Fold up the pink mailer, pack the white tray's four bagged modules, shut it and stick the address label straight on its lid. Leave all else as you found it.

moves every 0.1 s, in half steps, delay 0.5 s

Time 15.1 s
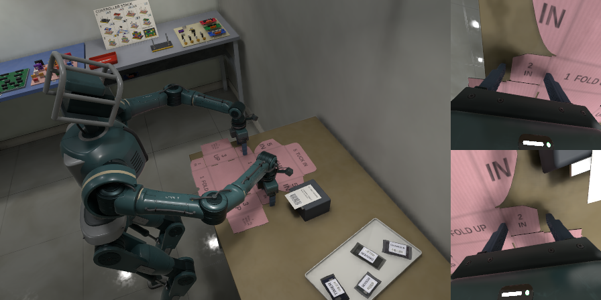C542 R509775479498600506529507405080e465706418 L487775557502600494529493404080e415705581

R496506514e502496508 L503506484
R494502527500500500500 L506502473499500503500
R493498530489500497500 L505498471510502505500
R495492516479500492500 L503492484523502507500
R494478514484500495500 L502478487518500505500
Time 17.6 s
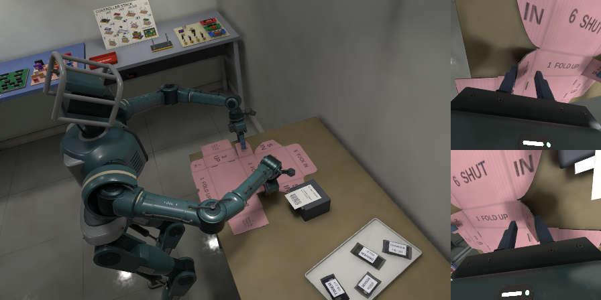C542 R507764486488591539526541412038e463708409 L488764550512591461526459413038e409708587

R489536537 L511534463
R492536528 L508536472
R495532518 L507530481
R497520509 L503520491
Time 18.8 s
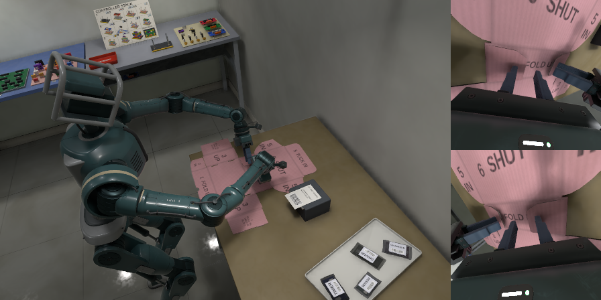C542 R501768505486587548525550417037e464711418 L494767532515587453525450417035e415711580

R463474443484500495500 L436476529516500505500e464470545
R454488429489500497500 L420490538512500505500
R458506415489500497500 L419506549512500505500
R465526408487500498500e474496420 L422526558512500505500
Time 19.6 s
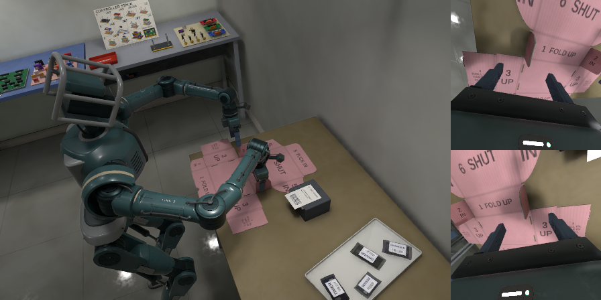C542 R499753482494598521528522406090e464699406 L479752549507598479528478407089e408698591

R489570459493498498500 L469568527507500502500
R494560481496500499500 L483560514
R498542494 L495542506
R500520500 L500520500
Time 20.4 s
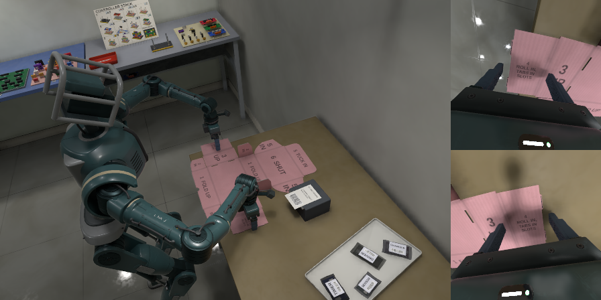C542 R489773452498600506529507404090e455704384 L455773569502600493529493404089e388703603

R485502524500502500500e508496512 L506498465503502501500
R485498524489500497500 L505496471516502505500
R492492513477500495500 L503492489528500508500e545488477
R495476516484500497500 L505480488521500506500e536484482
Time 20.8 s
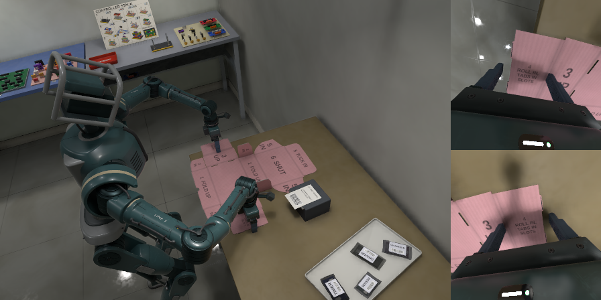C542 R489775452499600505529506404090e455705385 L455776569503600493529493404089e388704603

R494464521 L505468484505502503500e518482492
R491452530509500503500 L507454475491502497500
R489448537518498505500 L510448465484500495500
R485454547 L511456457486500496500
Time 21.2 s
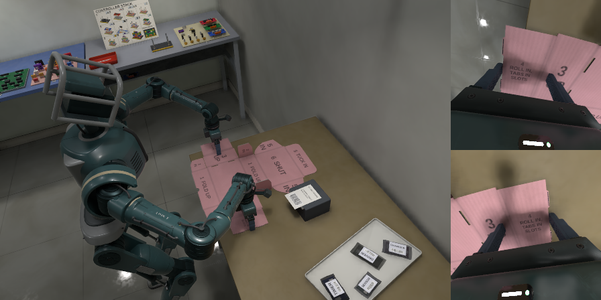C542 R487775454501600498528498404091e457704388 L456775565500600501528501404090e392705601

R485462547509498503500 L513464454
R497468516511500503500 L506468486491500497500
R499470484516502503490 L492470513486500496490
R471480469511502503500 L459480511489500497500
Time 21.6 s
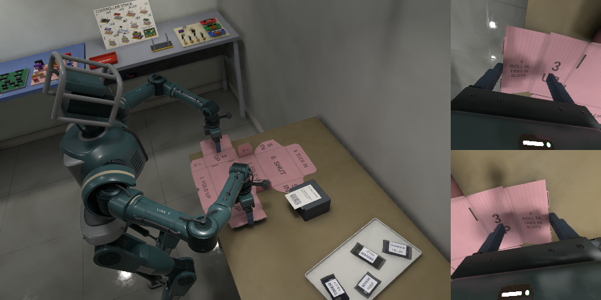C542 R487767457501600494527494404092e459701391 L456767562499600505529505404091e396701599

R436490472 L430492491
R413498477 L412500475
R405506484e478496465 L411506465e457498518
R415526508 L431524448e483506507
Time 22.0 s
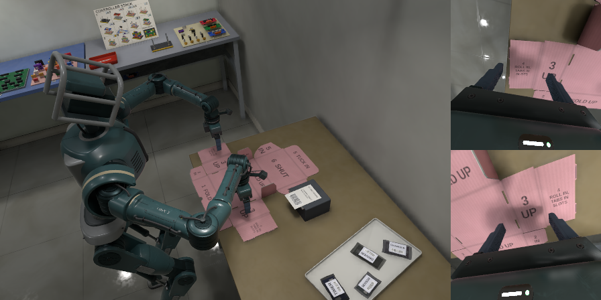C542 R485759461499600505528505404086e458698389 L457758558502600496528496404089e394698600

R430546531 L457544436e518520490
R455566535499498503500 L479566446e527532485
R475572527 L493572464e524534484
R490560514 L498560482
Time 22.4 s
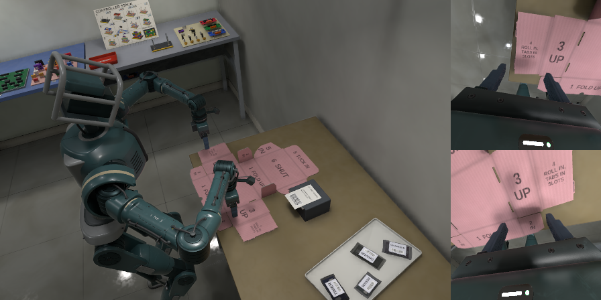C542 R468758456499600507528507404080e453698380 L440758553503600494528493404079e384698605

R495542506 L500542494
R501522502 L502522499
hold
hold
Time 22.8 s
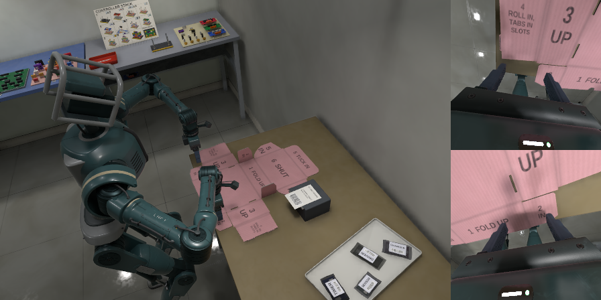C542 R458768462498600506528506404080e455702384 L434768543502600494528493404079e387702604

R500482500 L500480500
R503456497 L501454496
R517452476504496501500 L501452470497496499500
R531474452502490499500 L503476442500490500500
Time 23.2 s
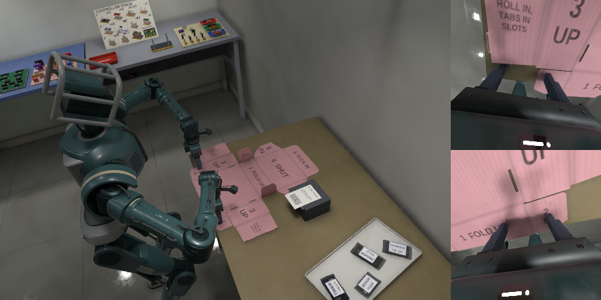C542 R457775463499600505528505404080e455706387 L434775541502600495528494404079e389706602

R536510449500488500500 L503510438500488500500
R529536459500488500500 L505536450500488500500
R514542477 L501544470
R506536492500496500500 L500536487
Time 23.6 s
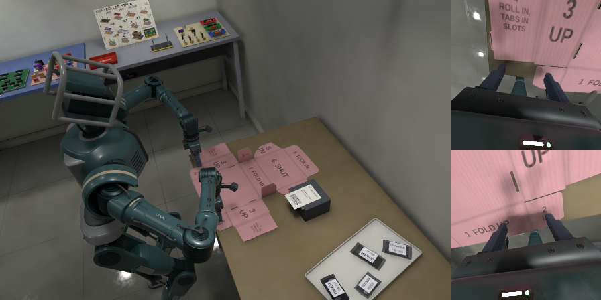C542 R457769462498600506529506404080e455705386 L435769540502600494529493404079e389704602

R502522499 L501520497
Le502498499
R500506500
hold
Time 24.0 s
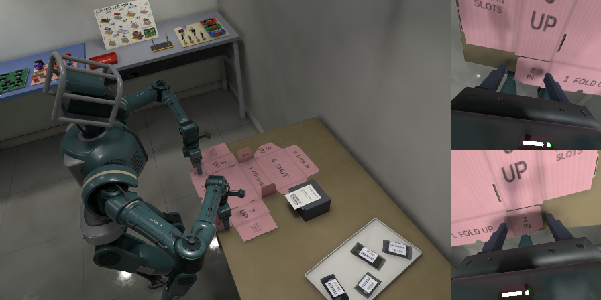C542 R464772453497600506537507407080e450703378 L435772528502600494537493407079e397708596

R499506503 L501508497497500499500
R496504514 L508506485
R491502524500500500500e515498520 L512504471498500501500
R491498526488500495500 L512500473510500505500
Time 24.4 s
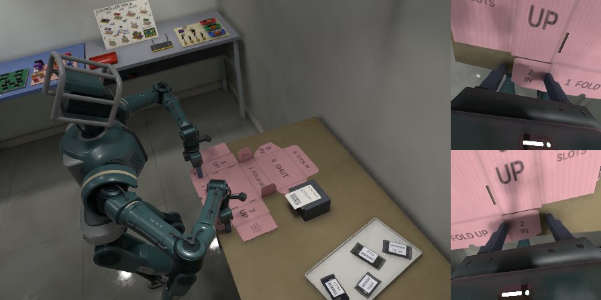C542 R464775452498600506538506408080e450704378 L435775527503600495537494407079e399709595

R494490514479500492500 L506492486522502510500
R494476514485500492500 L505482490517502507500
R493464519 L506468486
R490454526509500503500 L509454476492502496500
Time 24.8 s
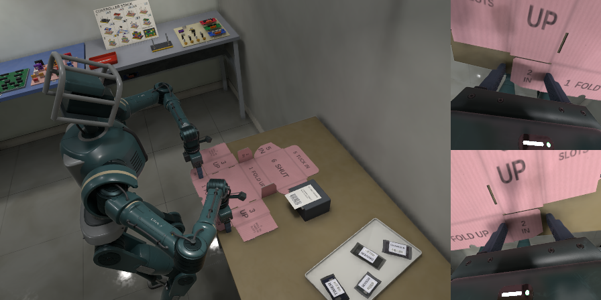C542 R463776454498600504538505407081e452704380 L436775525502600496538495407080e402710592

R488450529517500507500 L510450474483502493500
R497464509521498508500 L503464491479500492500
R507486483521498508485 L493486517479500492486
R515524462519500508500 L483526539479500492500
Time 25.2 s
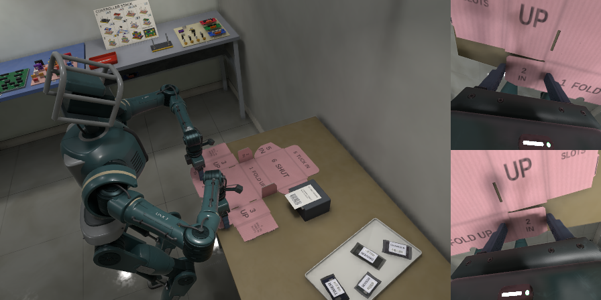C542 R463772455503600492537491408082e456704386 L437772523497600508538508408081e409709587

R518556457517502507478 L482556542481500493477e422520552
R509554476512500505500 L490552522488500495500e455516525
R500530500505500503488 L501530497495500497487
R494504513507500502500 L506506487492500496500
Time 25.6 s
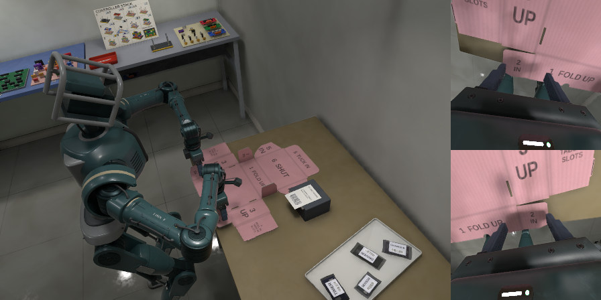C542 R462764458499600502538502407080e455701384 L438764521501600498538497407079e408706589

R493486517514500506494 L505486484486500494494
R489468525526500510500 L509466476474500491500
R490456526531500513495 L510456472467500488495
R488452533533500512500 L514452466464500486500
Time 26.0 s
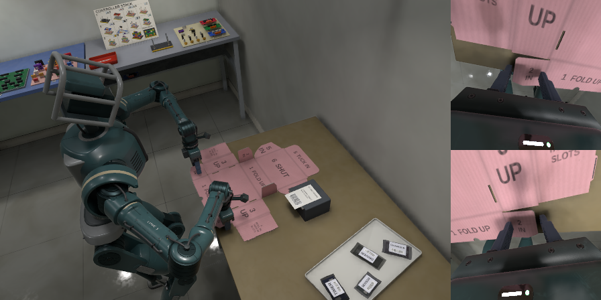C542 R464773452494599513537514408048e447703374 L436773527506599487537486408048e395709598

R483454545533500512500 L517456455467500488500
R479470553524500509500 L521470447476500491500
R478486557514500506500e519504519 L522488443486500494500
R478506557 L522506445
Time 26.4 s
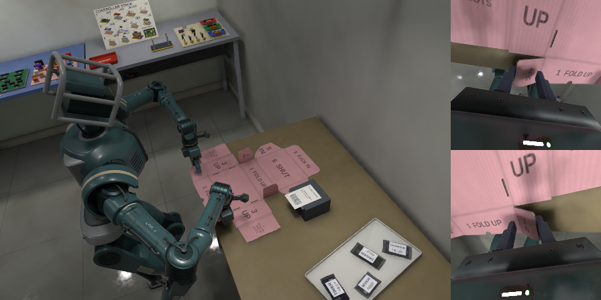C542 R463769455489596526536528411038e445703372 L437769524511596474536472411038e392709599

R479518553503500501500 L521520447497500499497e548516466
R480530544 L517530455500500500500
R486536536 L514534464
R490536526 L510536474
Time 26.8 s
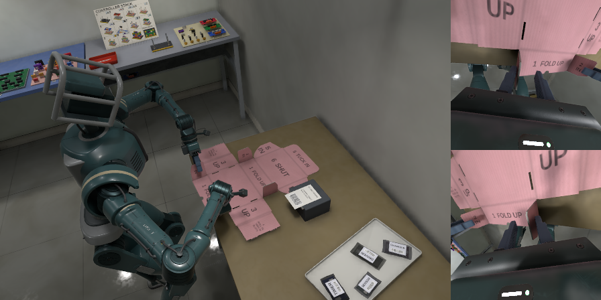C542 R459761466482587545533549419038e445703371 L441761513519587455532451419038e390711600

R491532518 L507532483
R497520509 L503520491
R501504502 L501504497
R505478488 L495476512
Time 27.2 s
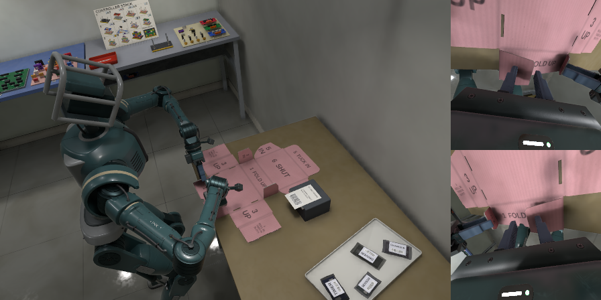C542 R455765475481587546532550420037e449706377 L445765504519587454533450420035e398714594

R512448471500500500508 L488448529500500500510
R517438455490500495500 L481440546511500503500
R521448447479500492515 L477450553521502508521
R520462450472500490500 L481462552529502512500
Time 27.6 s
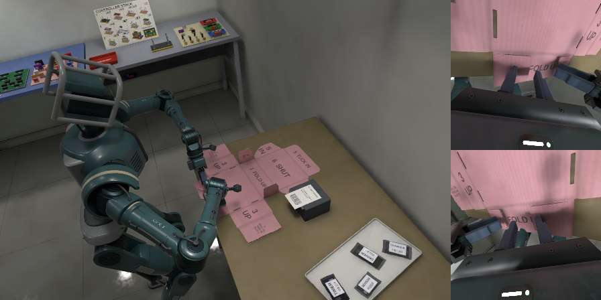C542 R454770478481587546533549419037e451709381 L446770501519587454532450419035e400717591

R516472459469500489500e513464508 L485470545531500513500
R509484476479500492500e512476511 L491482524522500510500e522470491
R504494492 Le510484497
R500500500 L500500500
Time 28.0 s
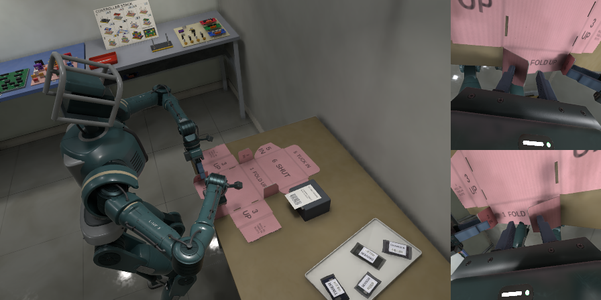C542 R457759470484591539534542416054e449703376 L443759509517590461533457416054e398710596

hold
hold
R506498498499500498532 L503498503500500500532
R533486492497500497500 L523486520504500501500
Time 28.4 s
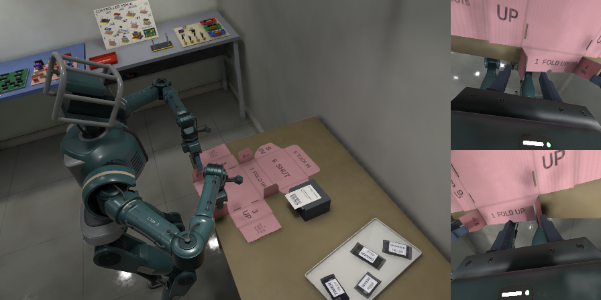C542 R460755464490596525536527411057e450698377 L441755515511596475536473411058e401704595

R566478483492498496500 L542478541508498504500
R587486470489498497500 L545488561510498505500
R592500458488498495500 L538506580512498505500
R589520449487498494500 L528522588512498505500
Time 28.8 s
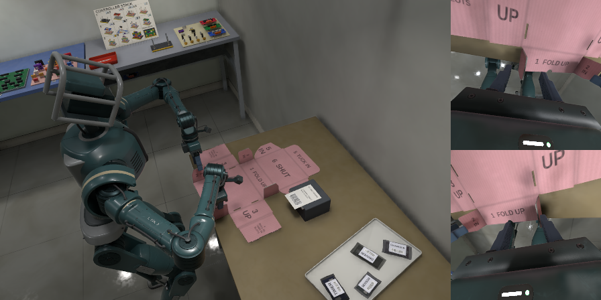C542 R460755464489596525536527411057e451698377 L440755515510596475536473411058e401704595

R585536444487498494500 L520534588512498505500
R582546442488498495500 L513544588512498505500
R577552446488498495500e508506512 L512550582512498505500e477502514
R560564458490500495500 L511556566509498503500
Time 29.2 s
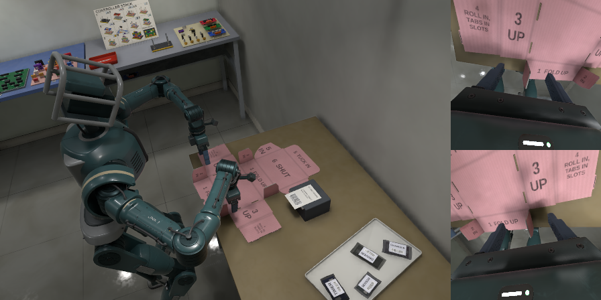C542 R477752458492598518538520409089e452696379 L449753528507598482538481409090e400700596

R541570470492500496500 L510558545506500500500
R522562484497500497500 L503552522
R509544495 L502538508
R502524499 L501518502
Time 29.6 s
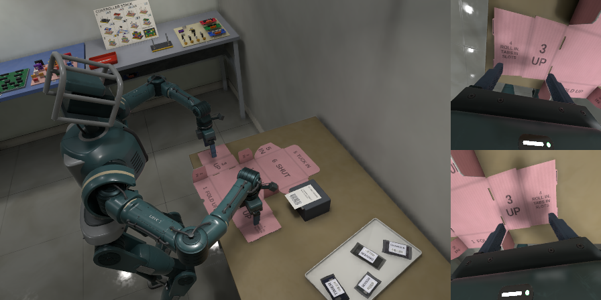C542 R494762446495599509540510409089e453698381 L452762547504599491540490409090e394701600

L500506500
hold
hold
R492500515 L505500484
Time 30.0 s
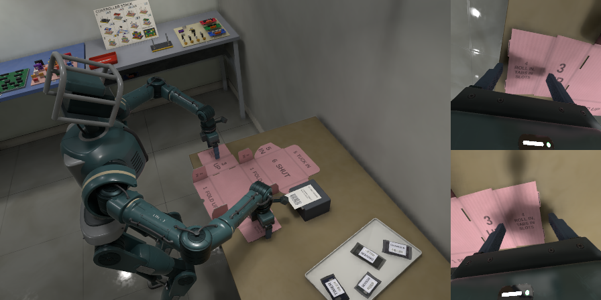C542 R500773442497600506540507409089e454702383 L453772553503600493540493408090e393704600

R483496531 L508498472
R479486534496502499500 L508494485505502503500
R480474529493504498500 L508486504508504504500
R471468541495506497500 L510478512507508502500
R463470548495508497500 L512474513504510501500
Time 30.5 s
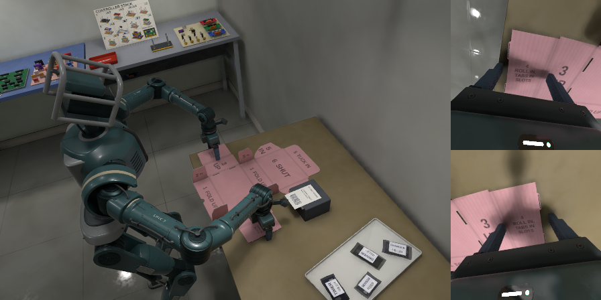C542 R500775442497600506540507409090e454703383 L453773553503600494540493408090e393705600

R457468558498508501500e513488521 L515468508500510500500
R457468564503508501500e514488525 L516466499498510501500
R463470562505506503500e515488527 L517470486498508501500
R473472548505504503500 L512470479496506499500
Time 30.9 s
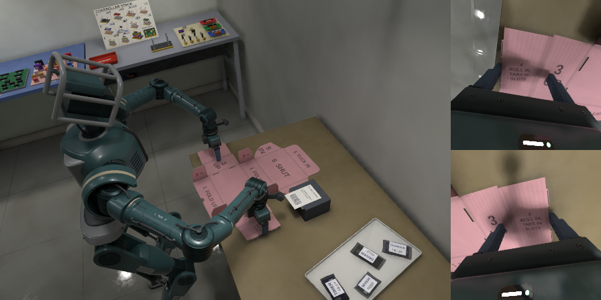C542 R497772447499600502538502408091e456702385 L455772552501600498539498408091e396705598

R491468518509502503500 L503468497491504497500
R503466489514500506500 L495466516486502494500
R505478482512500505500 L495478518
L498492507496500499500
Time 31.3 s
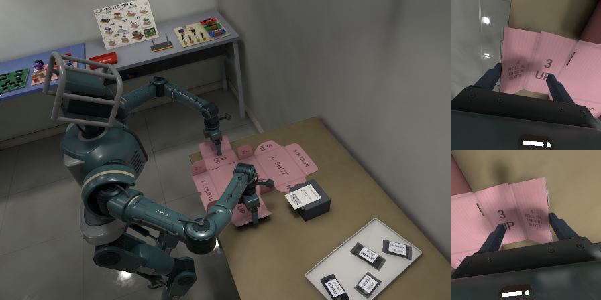C542 R490765456501600498532498405090e458699390 L457765555500600501533501406091e398701597

R502500499
L500500500
hold
R503508491 L496508508
